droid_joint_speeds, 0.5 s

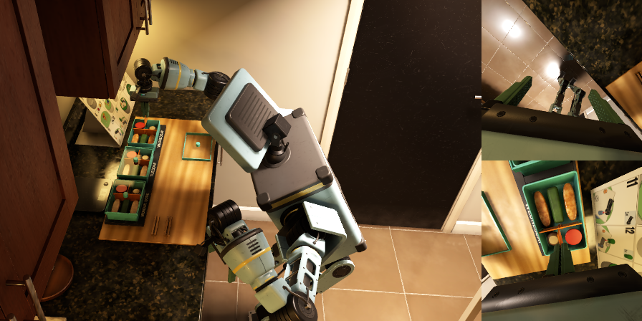R joints 126 65 -82 67 -88 105 -75, 531 -546 112, 1 8 -100, 98 -21 0, 2. L joints 145 69 -78 125 121 -113 83, 343 317 208, 0 0 -100, 35 -94 0, 110. Torso joints 391. Base. Camera 519 1207 1446, -17 -72 -67, -98 18 6

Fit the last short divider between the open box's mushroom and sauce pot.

[-0.01, -0.01, -0.02, -0.03, 0.00, -0.02, -0.03, 1.00, 0.00, 0.00, 0.00, 0.00, 0.00, 0.00, 0.00, 0.00, 0.000, 0.000, 0.000, 0.000]
